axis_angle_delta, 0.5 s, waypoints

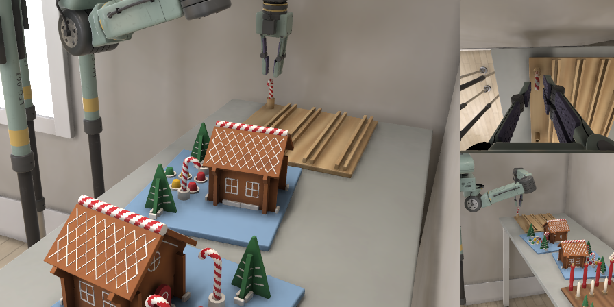R 591 288 126, 0 3 -100, 100 -1 0, 22. Base. Camera 1005 -1017 474, -34 85 -40, 92 39 3

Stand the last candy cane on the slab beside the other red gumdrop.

position: -0.1 0.2 -4.3; rotation: -0.55 0.33 -0.76 0.7
base: 0.0 0.0 0.0
